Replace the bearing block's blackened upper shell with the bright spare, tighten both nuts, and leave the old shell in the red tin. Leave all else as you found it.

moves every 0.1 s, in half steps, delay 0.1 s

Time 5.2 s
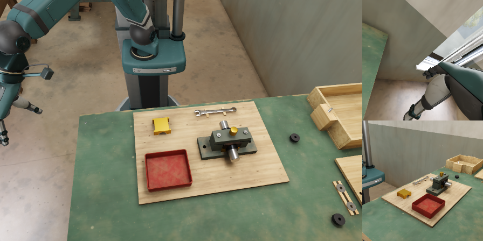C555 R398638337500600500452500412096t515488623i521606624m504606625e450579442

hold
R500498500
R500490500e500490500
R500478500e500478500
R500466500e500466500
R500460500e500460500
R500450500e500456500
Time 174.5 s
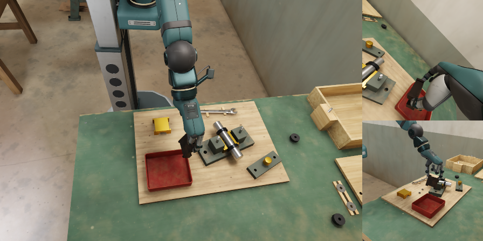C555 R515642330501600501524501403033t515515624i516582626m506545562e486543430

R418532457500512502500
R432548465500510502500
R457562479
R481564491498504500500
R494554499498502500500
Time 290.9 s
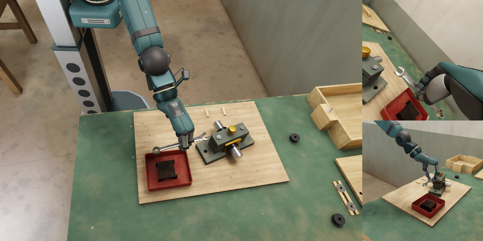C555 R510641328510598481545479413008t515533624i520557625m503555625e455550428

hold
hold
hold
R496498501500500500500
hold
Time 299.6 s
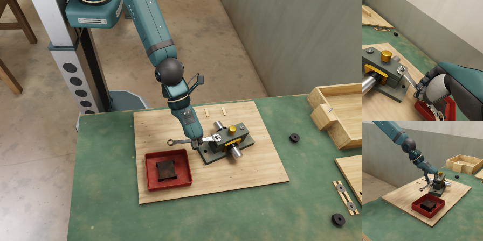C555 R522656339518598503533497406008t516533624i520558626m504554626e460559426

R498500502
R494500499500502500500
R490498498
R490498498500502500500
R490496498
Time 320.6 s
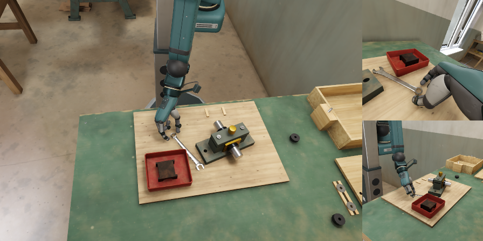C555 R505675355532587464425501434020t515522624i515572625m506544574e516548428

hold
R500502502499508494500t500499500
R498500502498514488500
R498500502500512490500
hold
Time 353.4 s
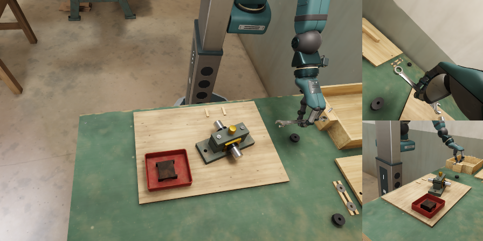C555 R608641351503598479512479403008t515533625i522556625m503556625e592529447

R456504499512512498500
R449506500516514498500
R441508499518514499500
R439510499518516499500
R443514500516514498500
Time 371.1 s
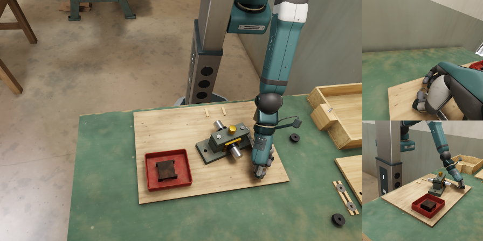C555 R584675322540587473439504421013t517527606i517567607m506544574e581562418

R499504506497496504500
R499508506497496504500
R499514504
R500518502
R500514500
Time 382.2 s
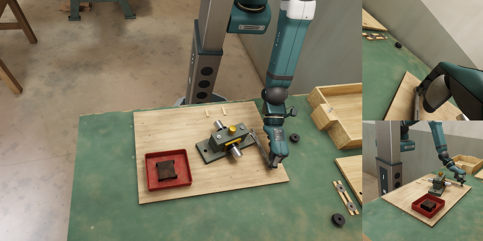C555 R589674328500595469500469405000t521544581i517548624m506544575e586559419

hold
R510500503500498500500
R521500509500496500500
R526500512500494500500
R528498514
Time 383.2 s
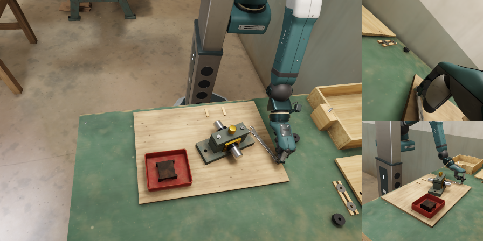C555 R597674333502595469504469405000t521544581i517548624m506544575e589557421

R500500528
R499500518
hold
hold
hold
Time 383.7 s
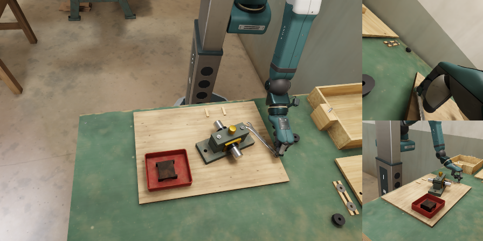C555 R597674339502595469505469405000t521544581i517548624m506544575e589554422

R507500509500498500500
R513500518
R514500526500498500500
R508500529502498500500
R501500531
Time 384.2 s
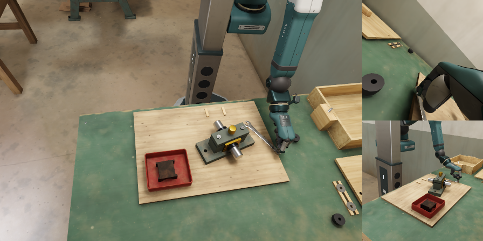C555 R599674343502595469506469405000t521544581i517548624m506544575e590553423

R497500532502500500500
R497500534
R495500532504500501500
R495500532
R495500532
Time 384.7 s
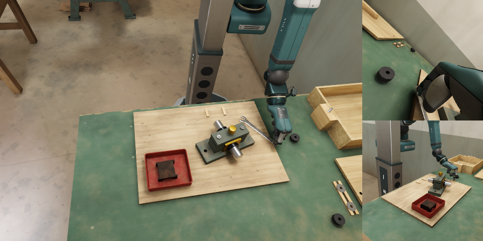C555 R599674351502596471506471405000t521544581i517548624m506544575e590550425

R495500534502502498500
R493500531
R493500531504500501500
R495500532
R496500530502500500500
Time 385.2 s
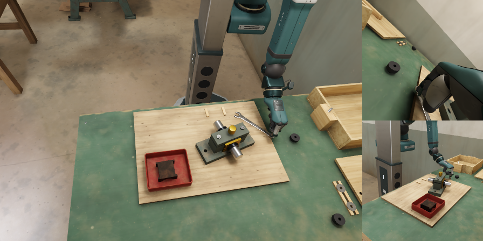C555 R597674359501596473506473404000t521544581i517548624m506544575e590547427

R496500528
R498500516502500500500
R499500506
hold
hold
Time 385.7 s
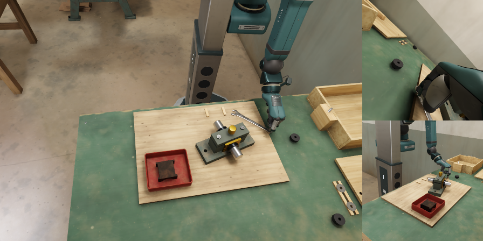C555 R597674364501597474506474404000t521544581i517548624m506544575e589546428

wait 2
R499500510
R497500520502502498500i500499499
R496500526504502499500
R498500528504500501500
R498500528504500501500i500501501
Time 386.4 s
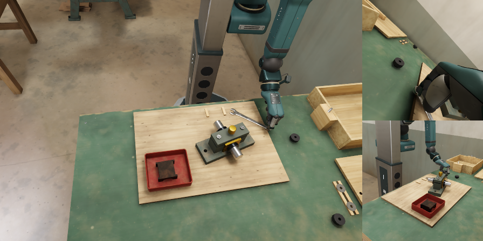C555 R596674367502597475505475403000t521544581i517546624m506544575e589545429

R498500524
R498500514502500500500i499504502
Ri500499500
hold
hold
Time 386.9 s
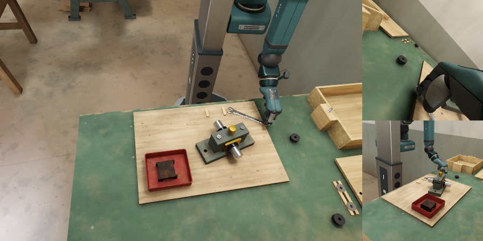C555 R596674372501597477505477403000t521544581i517549625m506544575e589543430

R500484502
R498470502502502498500
R489468504505506497500
R480476509507512493500
R476486511507516491500
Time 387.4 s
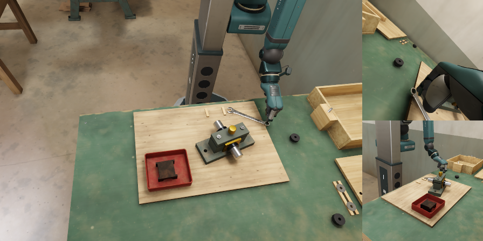C555 R594669373502598479502479402000t521544581i517547624m506544575e588539434

R474492510508516489500
R474498510510516489500
R474498510510516489500
R472498510510518489500
R472498512510518489500
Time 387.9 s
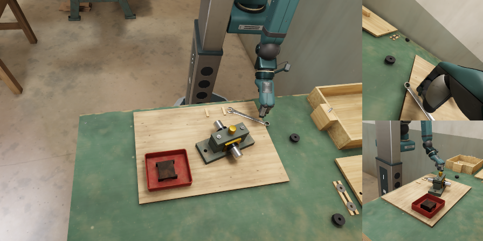C555 R588668375509599486486487402000t521544581i517547624m506544575e585536438

R472500512509518491500
R474500510507516491500
R474498510507518491500
R474498512509518491500
R474498510507516491500
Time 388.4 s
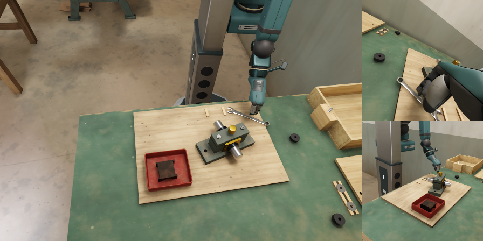C555 R582667378516598491469497405000t521544581i517547624m506544575e582534440

R478500509505514493500
R487500504505508497500
hold
hold
R498500502
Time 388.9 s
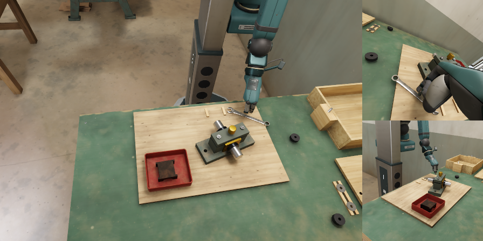C555 R579667380520598494462502407000t521544581i517547624m506544575e580533441

Ri500501500
Rt500500507i499509502
Rt498492529i498525505
Rt496468542i498544502
Rt495449535i499543499
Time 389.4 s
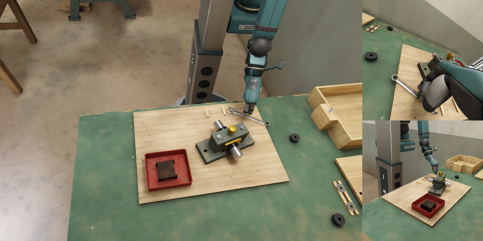C555 R579667380519598494462502407000t520542598i516563628m506544575e580533441

Rt496454517i500535495
Rt498471501
Rt499488498
Rt500494498
Rt500507501i500494502
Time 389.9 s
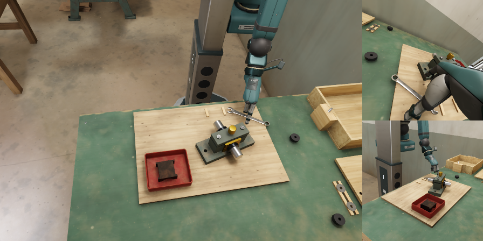C555 R579667380519598494462502407070t515490624i515605624m506544575e580533441

Rt500513501i500489502
Ri500488501
Rt500509500i500489498
Ri500491492
Ri500487483
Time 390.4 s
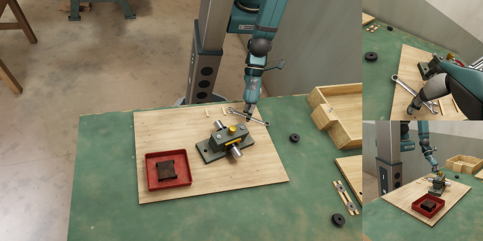C555 R579667380519598494462502407048t515504626i515590625m506544575e580533441

Rt500500497i501489484
Rt500505493i501490490
Rt501511484i502490497
Rt501510484i501494499
Rt501509488i501495500
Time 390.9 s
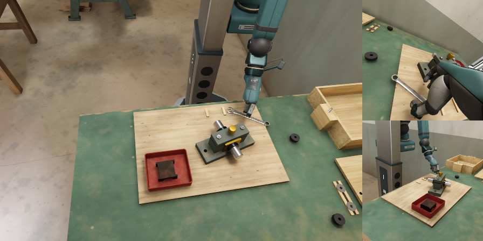C555 R579667380519598494462502407030t516513615i517572608m506544575e580533441

Rt500509495i500496500
Rt501510498
Rt500502499i500497499m500500499
Rt500505498i501493497m500500497
Rt500502500i500500499m500499500
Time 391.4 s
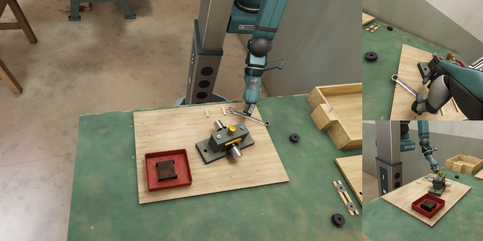C555 R579667380519598494462502407017t517523606i517567607m507544574e580533441

Ri500501501m500500501
Rt500501500i500500501m500500501
Rt500501500i499502501
hold
Ri500502500
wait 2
R500518498500498502500
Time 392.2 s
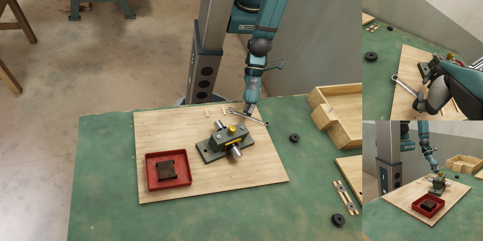C555 R579667380519598494462502407014t517527606i517567607m507544574e580533441

R501536496500496502500
R499546494499496504500
R499544496499496504500
R498536498
R500528500
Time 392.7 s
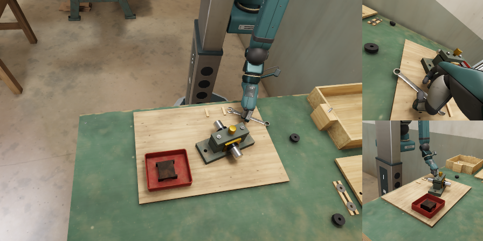C555 R578677379517598495465501406014t517527606i518567607m507544574e579539434

R500516500
hold
hold
Rt501505500i500496500
hold
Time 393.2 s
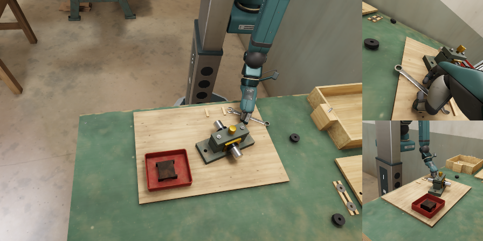C555 R578679379517598494465501406013t517527606i518567607m507544574e578542431

Ri500495500
Ri500495500
Ri501495500
Rt500501500i501495500
Rt500502500i501495500
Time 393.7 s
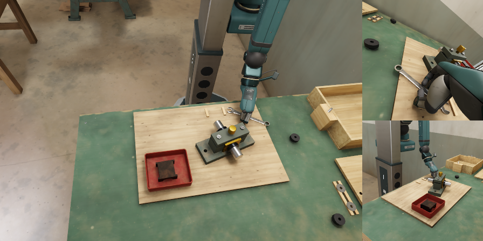C555 R578679379517598494465501406005t518532606i518560608m507544574e578542431

Rt500503500i500495500
Rt500500499i500499499
Rt500502498i500498498m500500498
Rm500500497
Rt500504499i500496499m500500497
Rt500504499i501496499m500500497
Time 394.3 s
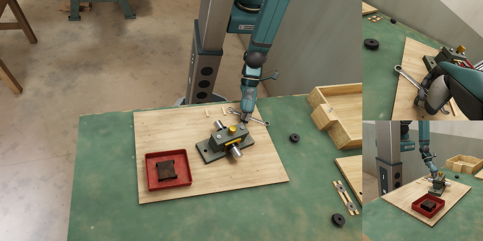C555 R578679379517598494465501406002t518533606i518557607m507544572e578542431

Ri501495498m500500497
Rt500504498m500500497
Rt500505498
hold
Rt500506497i501494497m500500498
hold
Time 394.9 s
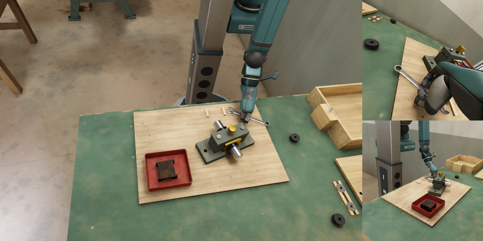C555 R578679379517598494465501406002t518534606i519557608m507544567e578542431

Rt500507497i501493496m500501498
hold
Rt501508496i502492495m500501498
hold
R500498498
R500492498
R502488500
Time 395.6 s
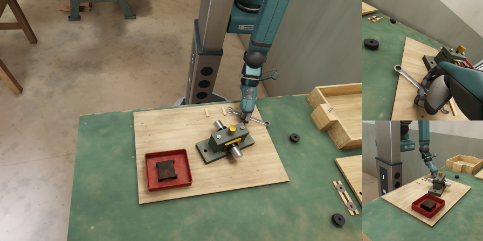C555 R578679379517598495465501406002t518534606i519557608m507545564e578542432

R502482502m500500499
R500474500
R500470500t501509495i500493498
R500478500
hold
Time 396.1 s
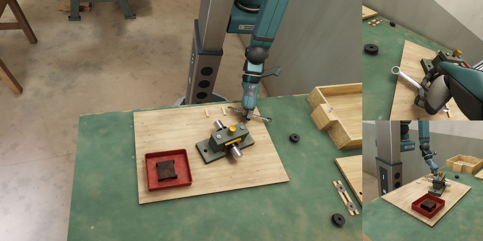C555 R578674379517598494465501406002t518534607i519555606m507545563e579538435

hold
hold
R509498505500496500500
R516496513
R520494515500494500500
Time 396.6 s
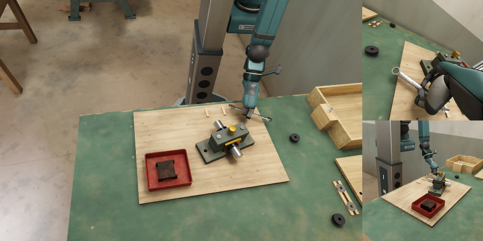C555 R579673379517598495466501406002t517534607i519555607m507545563e579537436

R520494513
R515496508
hold
Rt502510493i501495498
R500500500
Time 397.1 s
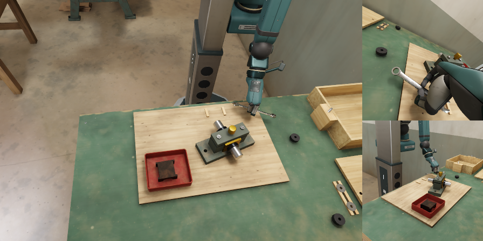C555 R583672382517598495468501405002t517534607i519555607m507545563e581536438

hold
B494500500
B483500500
B470500500
B458500500
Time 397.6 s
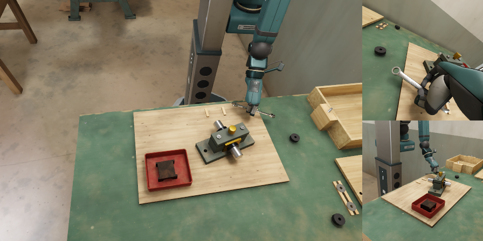C555 R580672382517598495468501405002t518534607i519555607m507545563e578536438

B449500500
B441500501
B435500501
B432500501
B432500500
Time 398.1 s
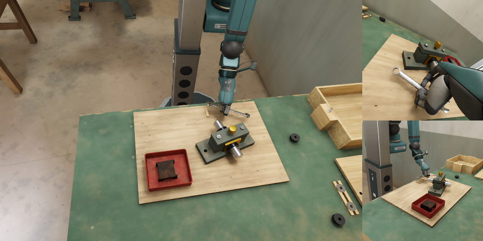C555 R553672381517598495469501405002t518534607i519555607m507545563e552536437

B435500500
B439500500
Ri500495499 B445500501
B454500501
B466500500
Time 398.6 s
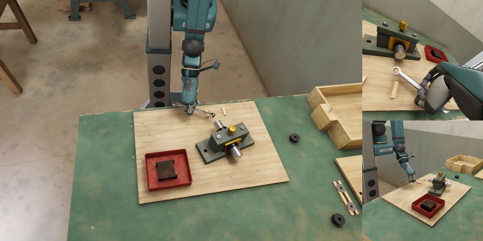C555 R521672381518598495469501405002t518534607i519555607m507545563e519536436

B478500500
hold
hold
hold
hold
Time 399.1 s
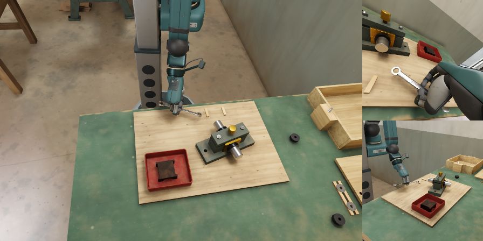C555 R511672380518598495469501405001t518534607i519555607m507545563e509536436

hold
Rt502511493i501495499
hold
hold
hold
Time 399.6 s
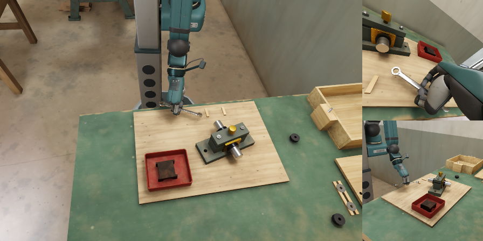C555 R511672380517598495469501405002t518534607i519556608m507545563e509536436

R512500500502496500500
R526500502506492501500
R540498502510488500500
R548498503512486500500
R552498502512484500500
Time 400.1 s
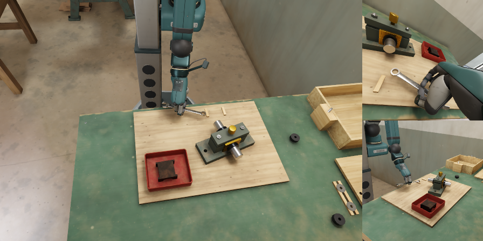C555 R515672381517598500473505404002t518534607i519556609m507545563e512535436

R554498502512484502500
R556498503512484502500
R556498503514484502500t502510494i501493496
R556498503514484502500
R556500503512484502500
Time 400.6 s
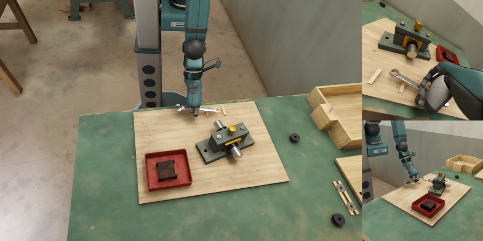C555 R529672382515598513487515402001t518535605i519558610m507545563e518535437

R560504505510484502500t501508495i501491494
R564508506508484501500
R558510507504486501500t502507496i502492495
R545510507502490500500
R526504504
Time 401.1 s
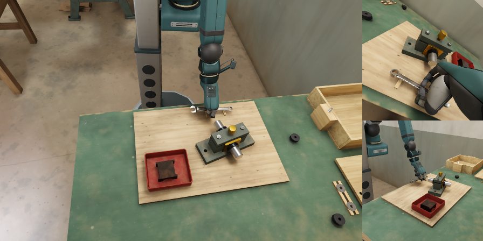C555 R543673384510597523500523403001t518535605i518558610m507545563e526536437

hold
hold
hold
R502506502494502497500
R500512502490502496500
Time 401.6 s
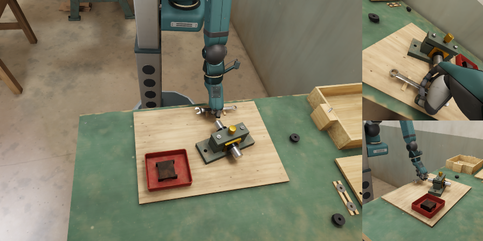C555 R546674384510597523502523403001t518535605i519558610m507545563e527537436

R500512502490504496500
R500510500492504497500t501507497i501491494
R500506500494502497500
R500504500496502497500
hold
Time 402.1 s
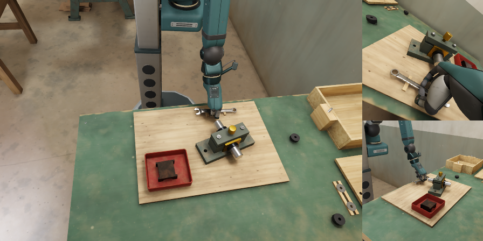C555 R546676384514598516500516401002t518535605i518558610m507545563e528538435

hold
hold
Rt501504498i501495497
Rt500500499i500499500
Rt500498500i500502500
Rt500495502i499505500
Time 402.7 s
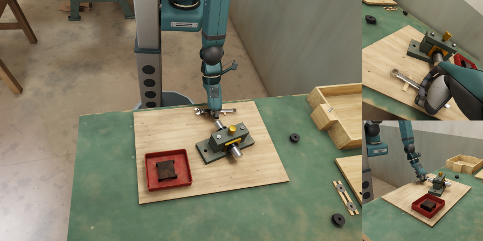C555 R546677384514598516500516401002t518535606i518558610m507545563e528539434

Rt499489501i499513499m500499503
Rt499491501i498513498m500499506
Ri499508498
Rt500498500m499500506
Rm499500505
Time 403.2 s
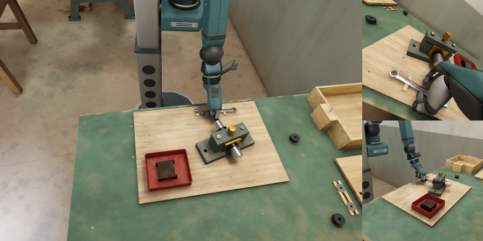C555 R546677384514598516500516401018t517524607i517571608m507544568e528539434

Ri500499500m500500505
hold
hold
R500482500
R500466502498498500500
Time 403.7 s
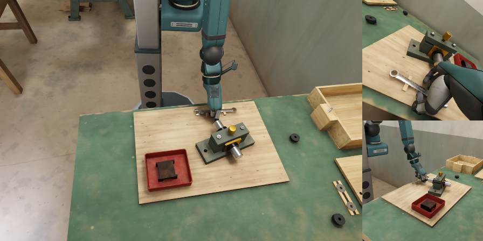C555 R546677384514598516500516401018t517524607i517570608m507544574e528539434

R499456504494494501500
R499460506490490502500
R501470504485488504500
R501480506483488503500
R501484508481488503500
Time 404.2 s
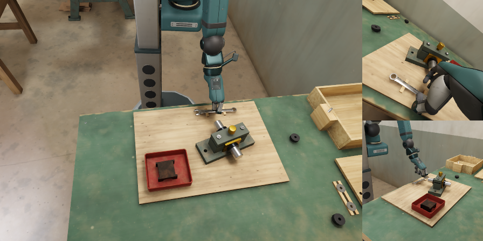C555 R546667385512599509505509401018t517524607i517570608m507544574e526532441

R503484509481486503500
R503484509481486505500
R501486508481488505500
R501486508481488505500
R501486508483488505500
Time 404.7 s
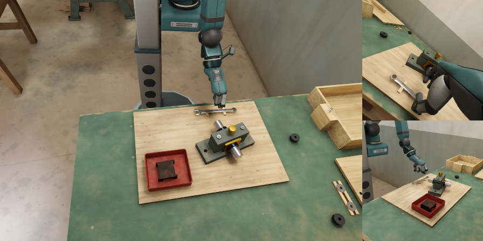C555 R546663386508599494517492402018t517524607i517570608m507544574e526530445

R501486508485490506500
R501488506485492504500
R501494504490494502500
hold
R500500500
